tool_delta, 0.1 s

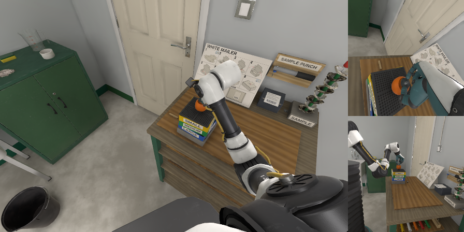R 122 471 496, 1 100 -1, -17 1 99, 14, tips 18 27 107, 18 66 108, 6 45 64, -10 42 58, -21 41 52. Base. Head -24 49. Camera 694, 0 76 65, 100 0 0

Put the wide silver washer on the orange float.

R500500506500500500486t500502498i501496498m500500500r500500500l500500500 B500500500
